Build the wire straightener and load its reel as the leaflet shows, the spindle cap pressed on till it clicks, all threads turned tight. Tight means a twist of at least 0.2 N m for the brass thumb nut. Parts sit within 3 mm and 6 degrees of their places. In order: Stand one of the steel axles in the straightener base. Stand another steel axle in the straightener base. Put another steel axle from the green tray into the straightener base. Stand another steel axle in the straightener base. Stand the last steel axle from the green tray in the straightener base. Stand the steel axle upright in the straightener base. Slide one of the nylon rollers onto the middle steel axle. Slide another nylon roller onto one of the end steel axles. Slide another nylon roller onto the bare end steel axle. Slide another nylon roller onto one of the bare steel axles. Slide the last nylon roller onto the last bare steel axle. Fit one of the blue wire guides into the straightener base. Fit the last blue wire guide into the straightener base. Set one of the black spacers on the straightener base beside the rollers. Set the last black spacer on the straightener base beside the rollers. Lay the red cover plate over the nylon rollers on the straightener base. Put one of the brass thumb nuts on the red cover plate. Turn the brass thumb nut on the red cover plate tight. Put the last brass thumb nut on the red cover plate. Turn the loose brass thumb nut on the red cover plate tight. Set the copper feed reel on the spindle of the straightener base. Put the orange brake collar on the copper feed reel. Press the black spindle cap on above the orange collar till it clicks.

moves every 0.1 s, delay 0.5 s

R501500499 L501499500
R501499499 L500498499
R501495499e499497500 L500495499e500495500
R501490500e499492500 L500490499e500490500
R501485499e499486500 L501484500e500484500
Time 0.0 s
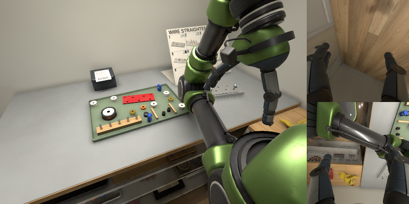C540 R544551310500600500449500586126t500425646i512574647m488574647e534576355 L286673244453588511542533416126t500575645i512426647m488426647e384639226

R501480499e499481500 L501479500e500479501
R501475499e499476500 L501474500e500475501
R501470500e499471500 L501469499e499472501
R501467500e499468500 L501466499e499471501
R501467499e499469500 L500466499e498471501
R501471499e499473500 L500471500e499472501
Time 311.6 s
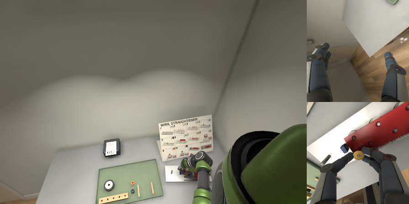C540 R551745354501600499583498444017t500483645i512517646m488516646e539663265 L390684268452567557543574449126t500575645i512426647m488426647e463658183

R500497500t500499500i500501500m500501500
R500497499500500500500t500498500i500501500m500501500
R500497499499480500500t500497500i500502500m500502500
R500498498499463500500i500502500m500502500
R499499499500450500500t500498500m500502500
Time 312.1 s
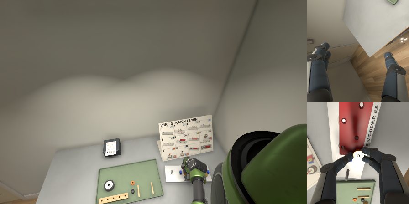C540 R552745354500600499517499402017t500482645i512517646m488516646e537663257 L390684268452567557543574449126t500575645i512426647m488426647e463658182

R499500499500441500500m500502500
R499500500500435500500
R500499500500432501500
R500499500500430501500i500501500m500501500
R500499499500429501500t500499500m500501500
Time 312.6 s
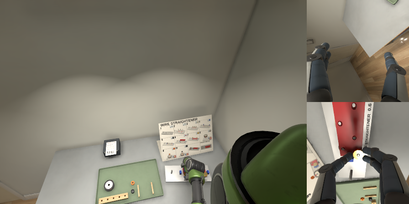C540 R551744354501600499524499403023t500479645i512520646m488519646e537663258 L390684268452567557543574449126t500575645i512426647m488426647e463658183

R500499499499429501500i500501500m500501500
R500499498498429501500m500501500
R501499498498429500500
R501499498498429500500
R501499498498429500500
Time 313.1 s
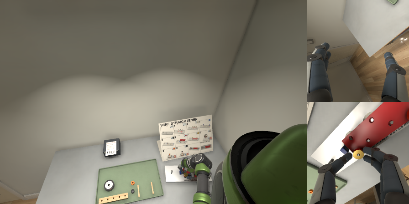C540 R551745354502600500588499453025t500478645i512521646m488520646e540663267 L390684268452567557543574449126t500575645i512426647m488426647e463658183

R501500498498435500500t500504500i500496500m500495500
R501500497498450499500
R500500498499468499500t500504500i500496500
R500500498499488499500t500504500i500496500m500501500
R500500499500505500500t500499500i500496500m500501500
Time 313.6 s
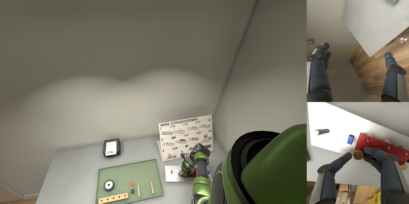C540 R551745354501600501586499550027t500477645i512521646m488522646e544660283 L390684268452567557543574449126t500575645i512426647m488426647e462658182

R500500499500523500500t500501500i500499500m500498500
R500500499500538500500t500505498i500497498m500494498
R500500499500551500500t500509497i500495498m500492498
R500499499500559500500t500509497i500495498
R500499499501563500500t500509497i500494498m500492498
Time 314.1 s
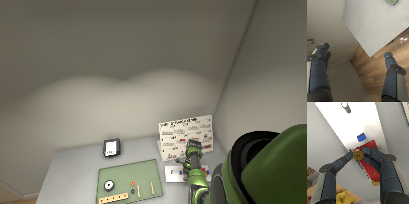C540 R551745353500600500538500593020t500481645i512518647m488519647e543659290 L390684268452567557543574449126t500575645i512426647m488426647e463658182

R500499499501564500500
R500499499501565500500
R500499499501565500500
R500499499501565500500
R500499499502565500500
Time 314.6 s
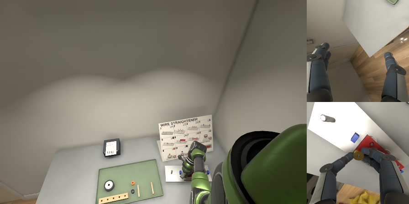C540 R551745353501600500584500554017t500482645i512516646m488517646e544660283 L390684268452567557543574449126t500575645i512426647m488426647e463658182

R500499499502565500500
R500498499502564500500
R500498499502563500500
R500498499502561499500
R500499499502556499500
